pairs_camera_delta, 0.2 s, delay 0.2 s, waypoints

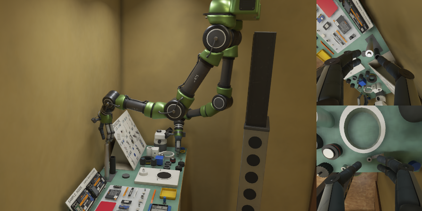R 132 304 2020, -2 97 24, 6 -24 97, 35, tips 0 -27 146, 12 26 146, -12 26 146. L -284 177 1635, 1 98 20, -66 -15 74, 38, tips 0 28 146, 12 -27 147, -12 -27 147. Base. Camera 1591, 3 -97 -23

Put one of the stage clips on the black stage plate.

R: position x=+1 y=+5 z=+0 rotation rx=+0.1 ry=-4.3 rz=-1.2 grip=-9 thumb thumb_x=+0 thumb_y=+5 thumb_z=+0 index index_x=+0 index_y=-4 index_z=+0 middle middle_x=+0 middle_y=-4 middle_z=+0 | L: position x=+0 y=+0 z=+0 grip=-1 thumb thumb_x=+0 thumb_y=+0 thumb_z=+0 index index_x=+0 index_y=+0 index_z=+0 middle middle_x=+0 middle_y=+0 middle_z=+0 | base forward=+1 left=+0 turn_left=+0.0
